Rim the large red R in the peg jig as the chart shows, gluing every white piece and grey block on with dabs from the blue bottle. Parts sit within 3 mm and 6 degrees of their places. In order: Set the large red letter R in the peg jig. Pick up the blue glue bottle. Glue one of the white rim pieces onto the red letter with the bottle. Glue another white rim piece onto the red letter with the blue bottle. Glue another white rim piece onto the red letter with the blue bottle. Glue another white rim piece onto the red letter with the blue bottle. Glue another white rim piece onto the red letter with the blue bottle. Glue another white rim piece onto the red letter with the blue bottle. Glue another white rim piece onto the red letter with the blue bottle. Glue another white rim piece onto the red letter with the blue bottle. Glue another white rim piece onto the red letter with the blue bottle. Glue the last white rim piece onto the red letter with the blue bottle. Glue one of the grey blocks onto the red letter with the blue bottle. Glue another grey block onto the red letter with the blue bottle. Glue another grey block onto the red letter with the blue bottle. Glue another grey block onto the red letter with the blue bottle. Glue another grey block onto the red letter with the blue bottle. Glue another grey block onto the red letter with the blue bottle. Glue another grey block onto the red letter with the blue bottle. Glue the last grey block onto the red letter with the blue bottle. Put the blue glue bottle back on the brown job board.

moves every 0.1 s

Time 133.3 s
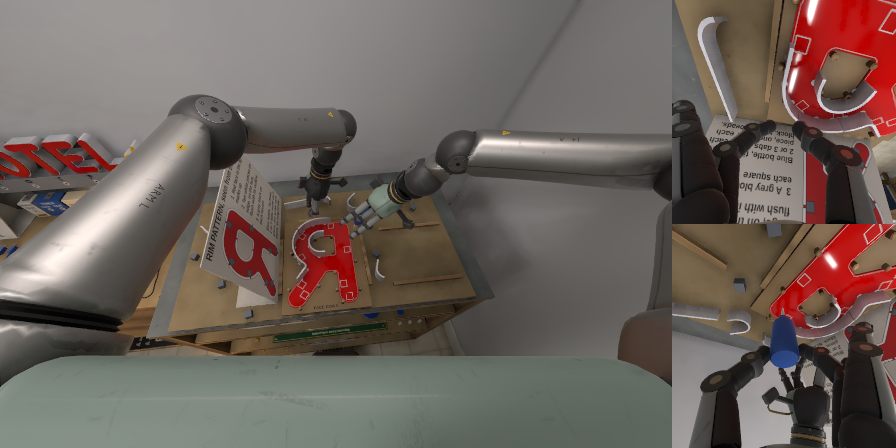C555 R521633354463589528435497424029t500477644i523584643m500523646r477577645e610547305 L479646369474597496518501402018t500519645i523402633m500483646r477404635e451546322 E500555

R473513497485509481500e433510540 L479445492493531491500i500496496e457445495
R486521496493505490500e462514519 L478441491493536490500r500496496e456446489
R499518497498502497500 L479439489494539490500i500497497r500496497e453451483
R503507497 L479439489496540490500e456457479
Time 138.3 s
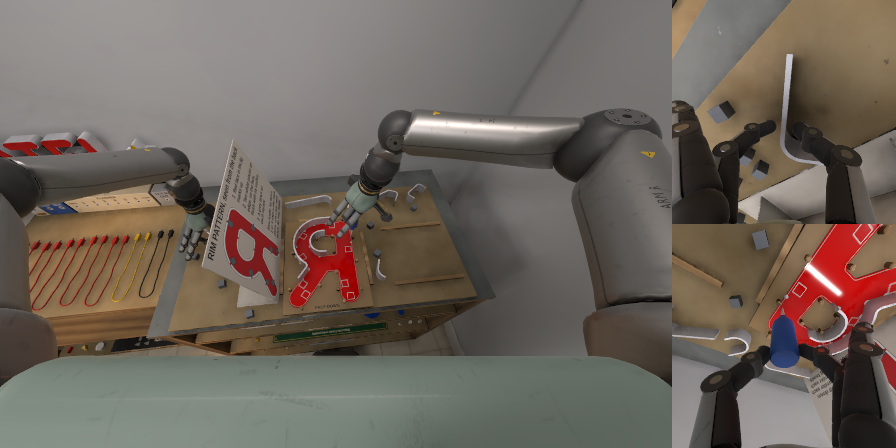C555 R515638358482597517428499430029t500477644i523584643m500523646r477577645e592551317 L396670356495600493563508578018t500519645i523400631m500483646r477397629e384556301 E500555

R498506528
R499512515
R501510504
hold
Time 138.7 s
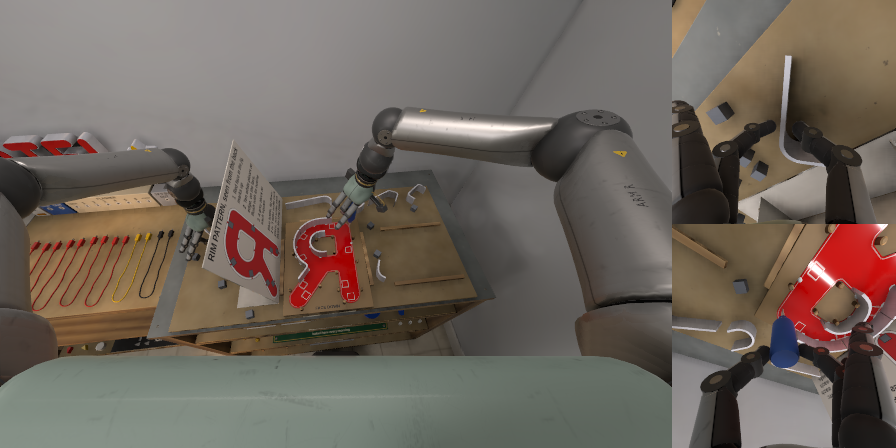C555 R515643367482597516429499430029t500477644i523584643m500523646r477577645e588553318 L396671355495600493563508578018t500519645i523400631m500483646r477397629e384556300 E500555

R502498498501501500500
hold
hold
R500499500
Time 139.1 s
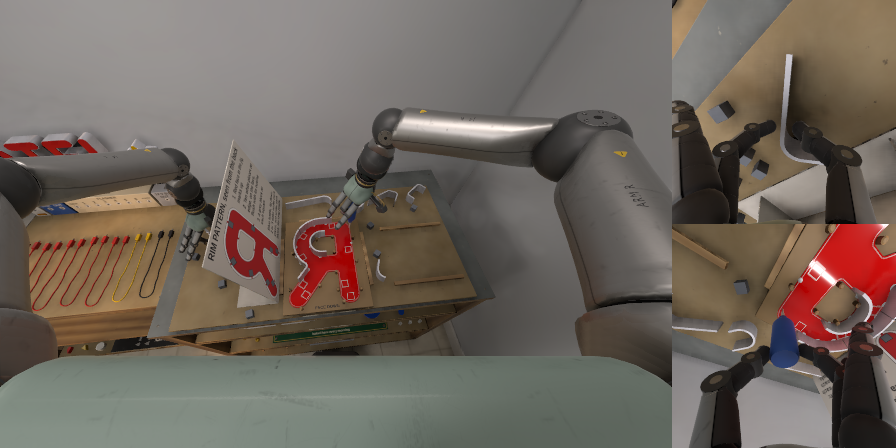C555 R515642367482597517428499431029t500477644i523584643m500523646r477577645e587553318 L396671356495600494563508578018t500519645i523400631m500483646r477397629e384556301 E500555

R500500500 Lt500498500i500497498m500501500
R500503499 L501499499t500495500m500504500
R500506499
R501506499 Lt500495500m500504500
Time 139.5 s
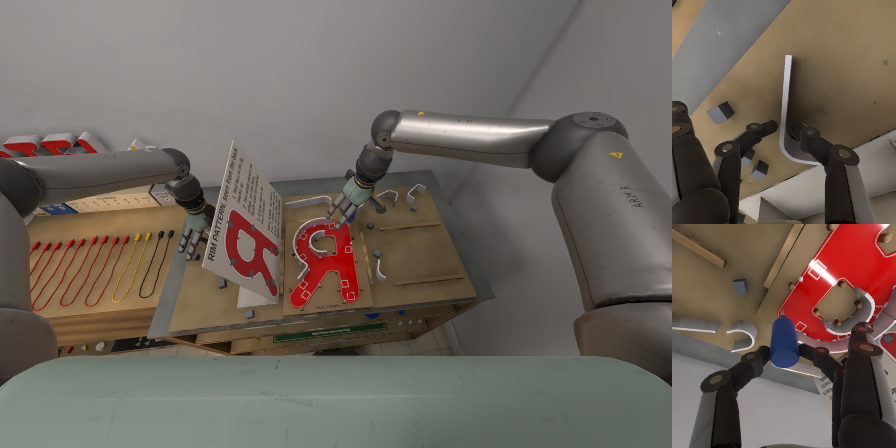C555 R514644367482597517428499431029t500477644i523584643m500523646r477577645e587554318 L396671356495600493563508578012t500516645i523398630m500486646r477397629e384556300 E500555

R501505499 Lt500495500m500504500
R501497499 Lt500495500m500504500
R499489500 Lt500495500m500504500
R491489506 Lt500495500m500505500
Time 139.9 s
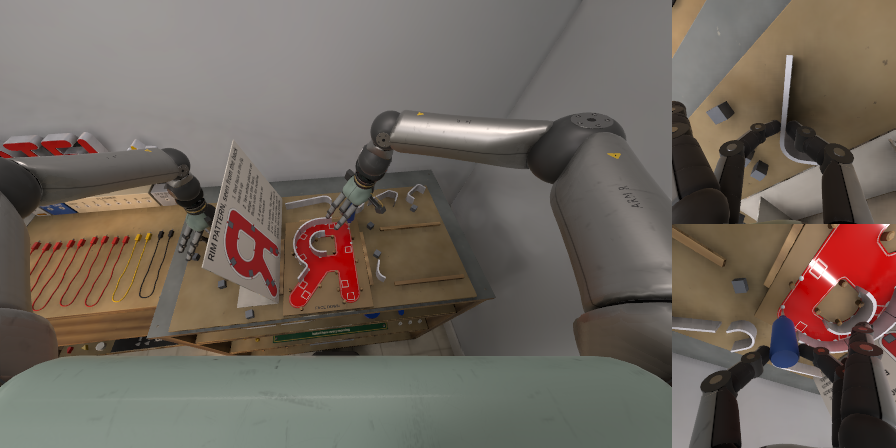C555 R514643367482597517428499431029t500477644i523584643m500523646r477577645e586553318 L396671356495600493563508578003t500511645i523397629m500490647r477397629e384556300 E500555

R482495512 Lt500499500m500501500
R479499515 Lt500497498i500502502m500506497r500502502
R480500514500499501500 Lt500494497i500506505m500510495r500506505
R489499508
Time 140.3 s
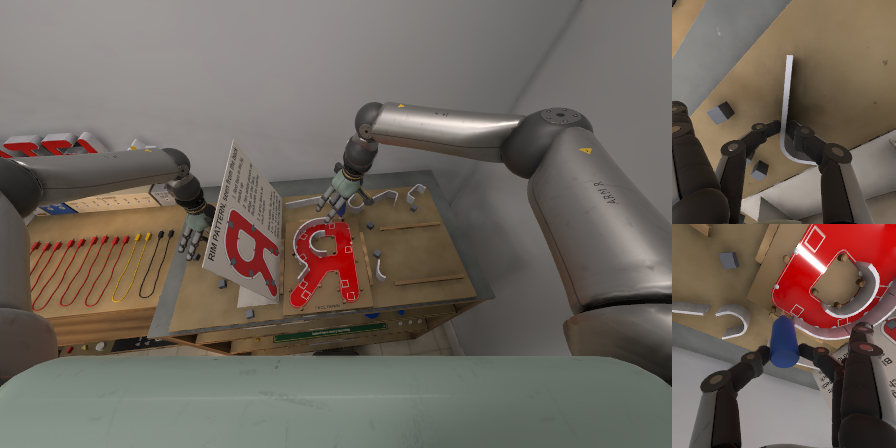C555 R506643374482597517428499430029t500477644i523584643m500523646r477577645e577554321 L396671356495600493563508578001t500510645i523399631m500491646r477399631e384556300 E500555

R497498501 Lt500493497i500506505r500506505
Li500506505r500506505
Li500506505m500509496r500506505
Li500507505r500507505
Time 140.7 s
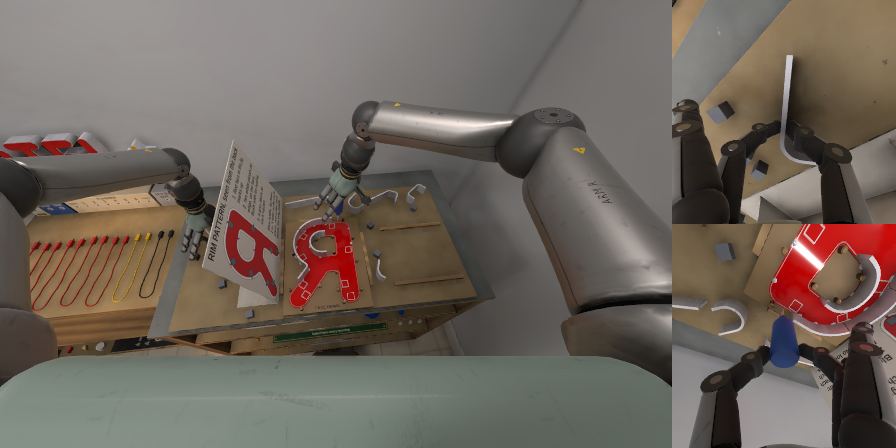C555 R504642375481597517429499430029t500477644i523584643m500523646r477577645e575554321 L396671356495600494563508578000t500509645i523406637m500491646r477406636e384556301 E500555

hold
hold
Li500503502r500503502
R502501498 L501492498
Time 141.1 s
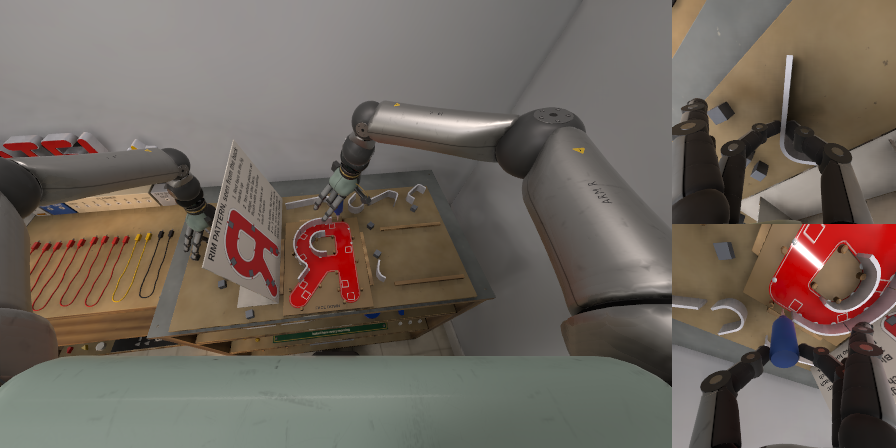C555 R504642374481597517429499430029t500477644i523584643m500523646r477577645e576554321 L396671356495600493563508578000t500509645i523412640m500491646r477411640e384556300 E500555

R503505498 L501479498
R503507498 L502466499
R502507498 L502457499
R502502498 L504451497500496499500
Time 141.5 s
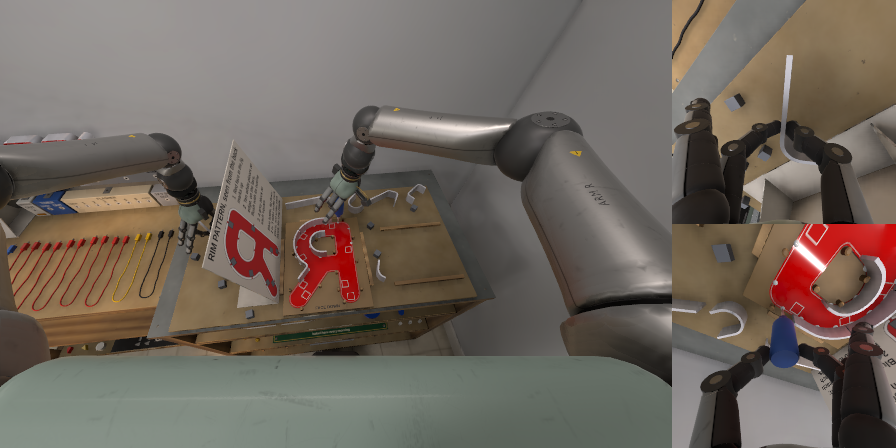C555 R505645374481597517429499430029t500477644i523584643m500523646r477577645e576555321 L396658355495600494563508578000t500509645i523413642m500491646r477413641e381549298 E500555

R501492499 L509446495501491497500
R501481499 L512444493501486496500
R501472498 L516439492501482494500e491473485
R508467492500499500500e508479498 L519437490501479493500e494467485
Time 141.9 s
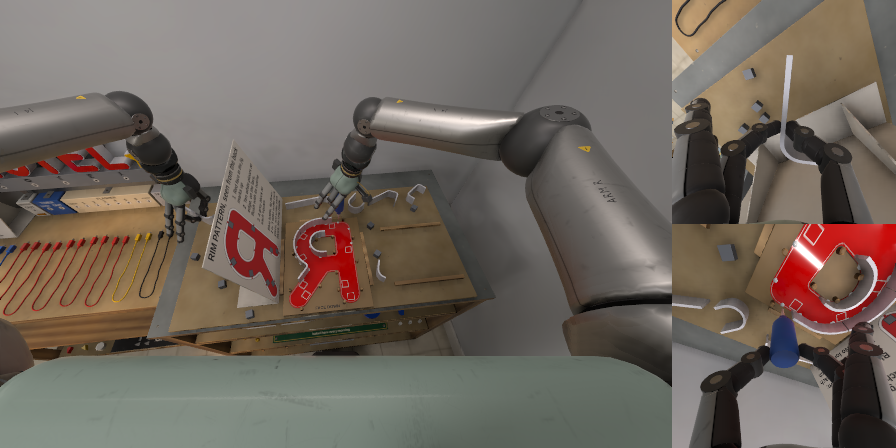C555 R505639374481597517429499430029t500477644i523584643m500523646r477577645e577552321 L401634353502600496547503588000t500509645i523413642m500491646r477413641e375539290 E500555

R520464482500498500500 L519437490500478493500e496467485
R534472470500496500500 L522439490499477493500e500467487
R545487460500494500500 L527440492499476493500e503468489
R551498455500493500500 L535446494498473494500e507471494
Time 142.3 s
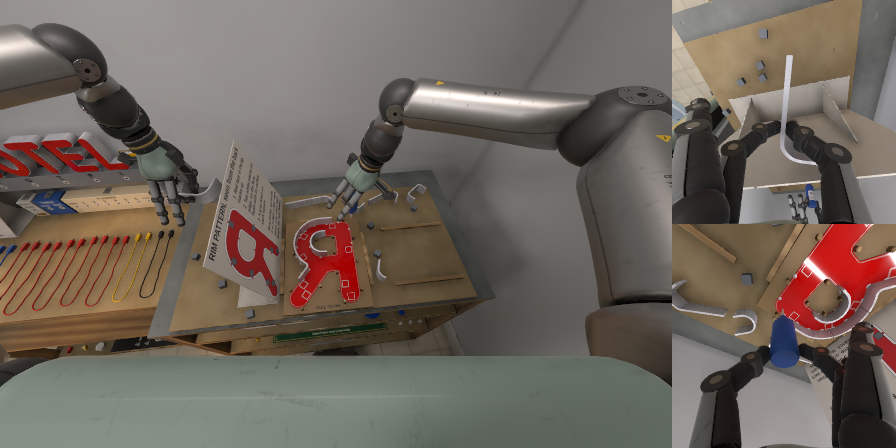C555 R518628363481597517433499426029t500477644i523584643m500523646r477577645e594545316 L410607350514599499514500599000t500509645i523413642m500491646r477413641e374524282 E500555

R552502453500492500500 L545454496496468495500e513474502
R544503459499493499500 L555467499494465496500e518481512
R532502469499495499500 L561481503494464497500e524485521
R519501482 L564494506493465499500e530485526
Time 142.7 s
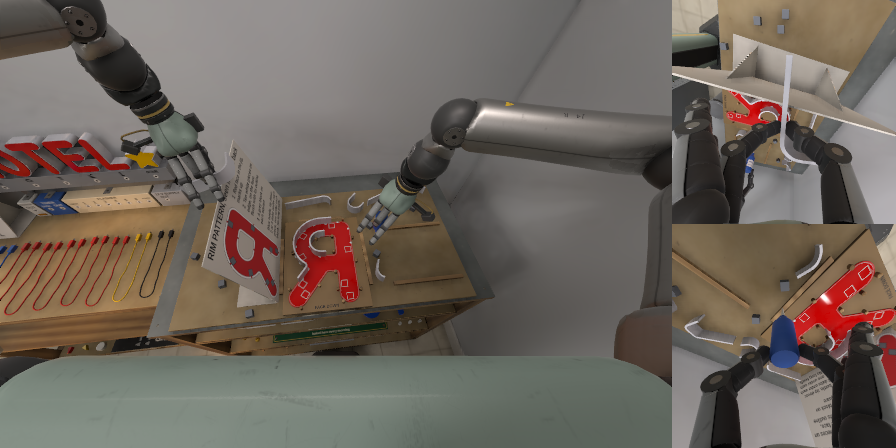C555 R535629346480597515440500420029t500477644i523584643m500523646r477577645e613545305 L432593350519598500465507593000t500509645i523413642m500491646r477413641e379515286 E500555

R508500493 L564501507493466499500e534491531
L563508508494467500500e534501533
L562517508495468500500e536508535
L558526507496472501500e538513535
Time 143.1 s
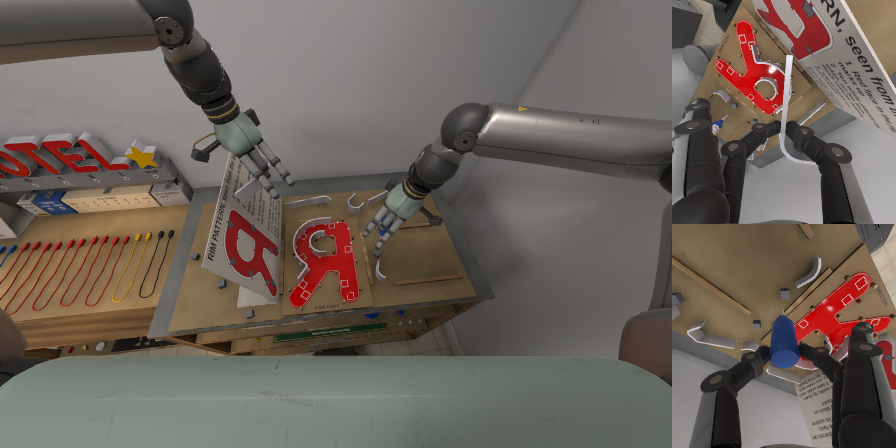C555 R537629344480597514441499420029t500477644i523584643m500523646r477577645e615545302 L460597353519598500425515564000t500509645i523413642m500491646r477413641e394514299 E500555

R500499498 L553534507496476501500e540518534
L548541507497479501500
L543547508498481502500
L540549508499483502500
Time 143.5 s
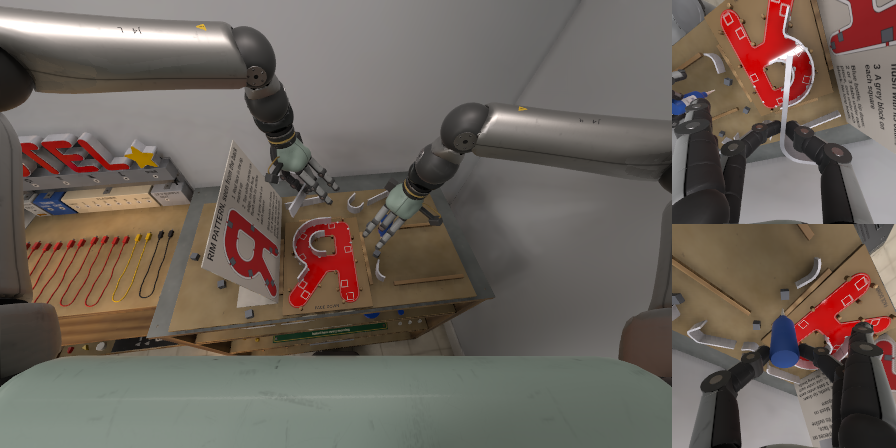C555 R537629343480597514441499420029t500477644i523584643m500523646r477577645e615545302 L482614357516599500408515536000t500509645i523413642m500491646r477413641e412523313 E500555

L539550508499484502500
L539550508499484502500
L540550508499484503500
L539549508499484503500
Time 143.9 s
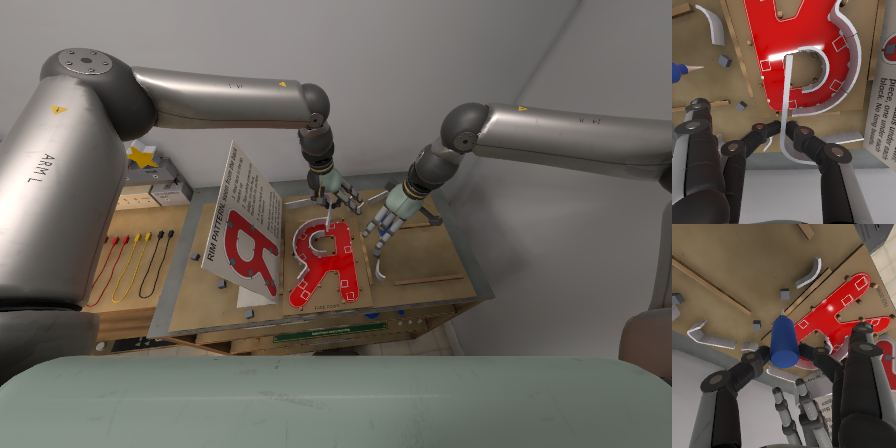C555 R537629343480597514441499420029t500477644i523584643m500523646r477577645e615545302 L500636360512599500401512512000t500509645i523413642m500491646r477413641e432538321 E500555

L538548508500485502500
L532541507501487502500
L522529505501490501500
L511516503501494500500
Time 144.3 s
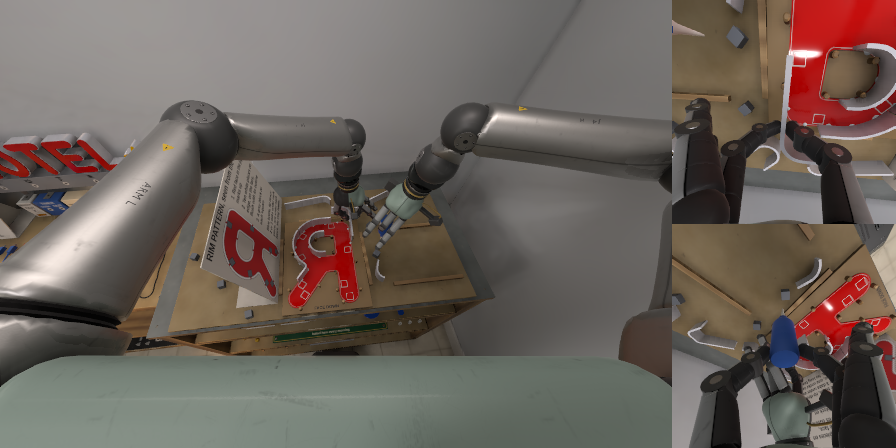C555 R537629343480597514440499420029t500477644i523584643m500523646r477577645e615545302 L514654363509600500401509492000t500509645i523413642m500491646r477413641e451553322 E500555

L503507501
hold
hold
hold
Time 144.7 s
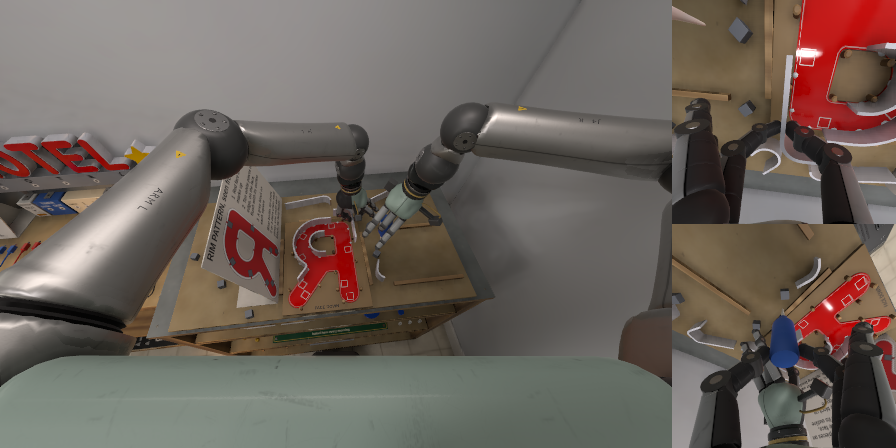C555 R537629343480597514441499420029t500477644i523584643m500523646r477577645e615545302 L515656364509600501401509490000t500509645i523413642m500491646r477413641e453554322 E500555

hold
hold
hold
R497498499 L496499498
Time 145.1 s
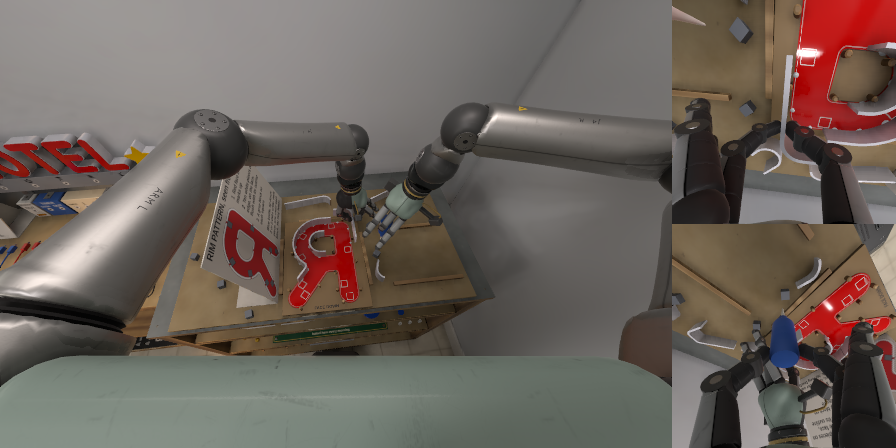C555 R537629343480597514441499420029t500477644i523584643m500523646r477577645e615545302 L515656364509600501401509490000t500509645i523413642m500491646r477413641e453554322 E500555

hold
hold
hold
L499499499
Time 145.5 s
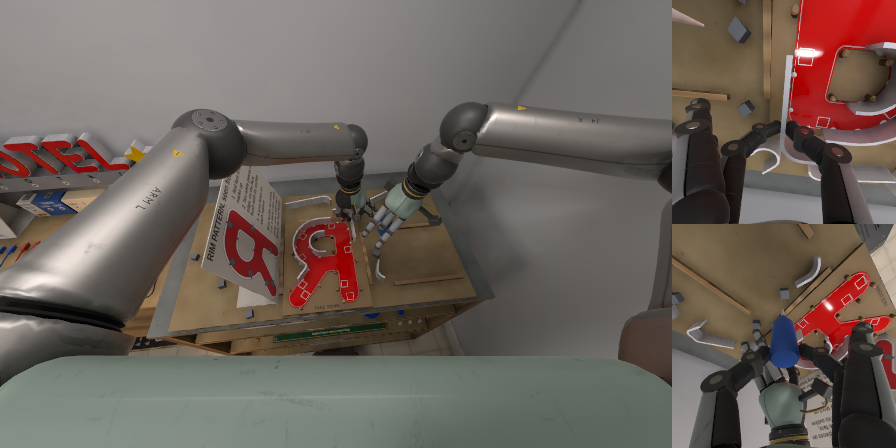C555 R537629343480597514441499420029t500477644i523584643m500523646r477577645e615545302 L515656364509600501401509490000t500509645i523413642m500491646r477413641e453554322 E500555

hold
L497505498499500500500
L496512497498500500500
L495514498
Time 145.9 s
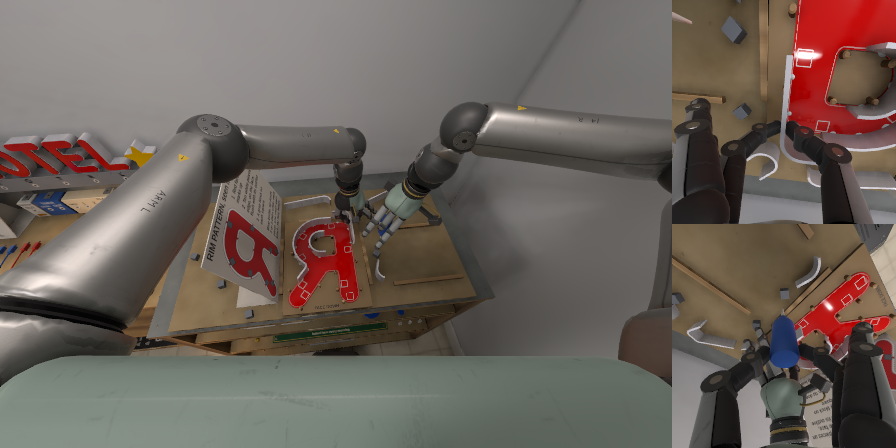C555 R537629343480597514441499420029t500477644i523584643m500523646r477577645e615545302 L514660363509600499401509490000t500509645i523413642m500491646r477413641e453556322 E500555

L496513498
L497513498
L498513498
L499511498
